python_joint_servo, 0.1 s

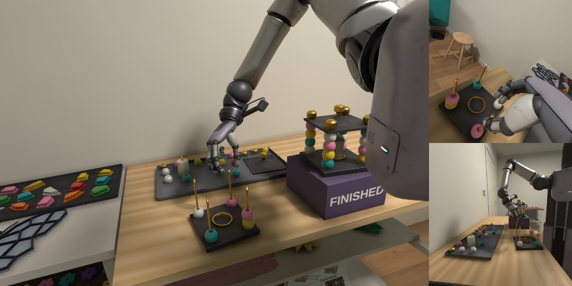R joints 157 48 -22 119 19 -32 -94, 358 -236 960, -23 25 -94, 74 68 0, 35, tips 13 16 105, 20 63 105, 5 63 105, -8 34 56. Torso joints 832. Base. Camera 255 316 1239, 22 -91 -36, -98 -20 -9
arm.servo_j([2.737, 0.833, -0.379, 2.079, 0.339, -0.552, -1.649])
arm.gripper.move(0.035)
arm.move_thumb(0.013, 0.016, 0.105)
arm.move_index(0.020, 0.063, 0.105)
arm.move_middle(0.005, 0.063, 0.105)
arm.move_ring(-0.008, 0.034, 0.056)
torso.move(0.832)
base.move(0.000, 0.000, 0.000)

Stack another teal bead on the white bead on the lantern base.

arm.servo_j([2.760, 0.902, -0.475, 1.939, 0.384, -0.570, -1.608])
arm.move_thumb(0.013, 0.015, 0.105)
arm.move_index(0.020, 0.062, 0.105)
